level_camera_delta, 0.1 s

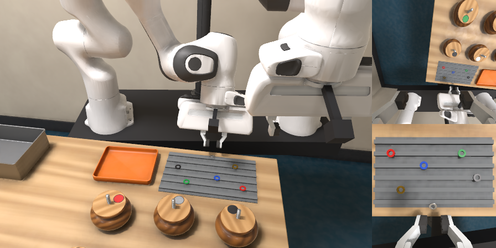R 74 517 606, -7 91 -42, -99 0 15, 21. L 194 293 380, 0 100 0, -100 0 1, 80. Camera 560, 0 60 80, 100 0 0

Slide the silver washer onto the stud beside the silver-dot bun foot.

R501513496500500499500 L500500500500500500500
